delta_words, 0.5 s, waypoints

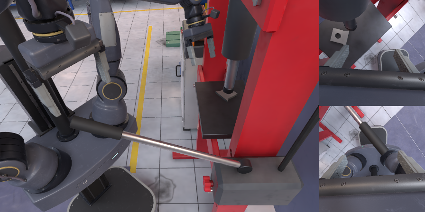R -173 264 319, 0 100 0, -65 0 -76, 110. L 138 463 723, 21 88 -43, -76 -13 -64, 98. Camera 691, -5 70 71, 100 7 0

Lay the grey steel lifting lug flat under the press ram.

R right 0 tipaway 0 L right 76 down 160 away 96 tipnear 13 tipright 20
